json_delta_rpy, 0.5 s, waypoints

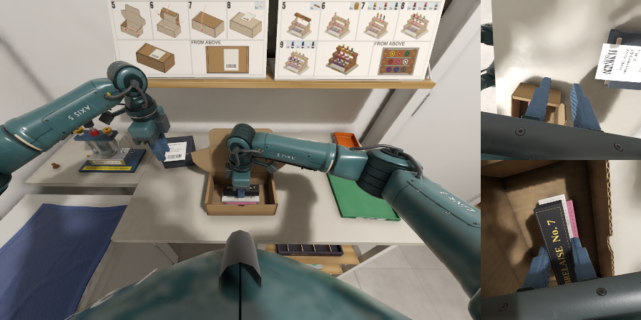R 444 -3 63, 0 0 -100, -100 0 0, 27. L 491 225 185, -2 -6 -100, 100 -1 -2, 28. Base. Head 0 46. Camera 110 0 546, 70 0 -72, 0 -100 0

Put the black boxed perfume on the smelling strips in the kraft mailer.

{"right": {"position": {"x": -0.2, "y": 0.1, "z": -23.5}, "rotation": {"roll": 0.0, "pitch": -0.1, "yaw": 0.0}, "grip": 0.23}, "left": {"position": {"x": 0.6, "y": 1.1, "z": -0.1}}, "base": {"forward": -0.2, "left": -0.1, "turn_left": 0.0}, "head": {"pan": -0.1, "tilt": 0.0}}
